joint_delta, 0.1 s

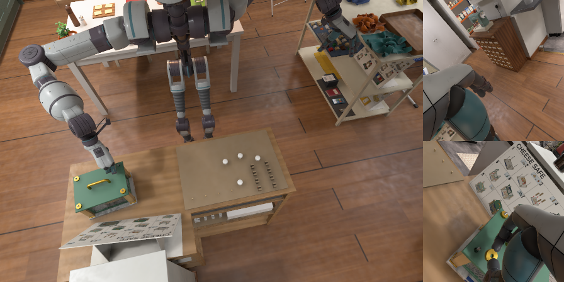R joints 91 80 -78 117 69 -56 15, 624 -405 175, -5 -15 -99, 90 42 -11, 7, tips 24 36 134, 27 70 136, 9 56 79. L joints 88 136 -64 128 74 -72 69, 267 739 409, 0 1 -100, -38 -92 -1, 119, tips 22 14 152, 30 -130 154, 6 -130 154. Torso joints 490. Base. Camera 1173 57 1210, -52 3 -86, 12 99 -4

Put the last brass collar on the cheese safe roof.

R494499498490513515463493t500503498i501494498m500500500 B500500500
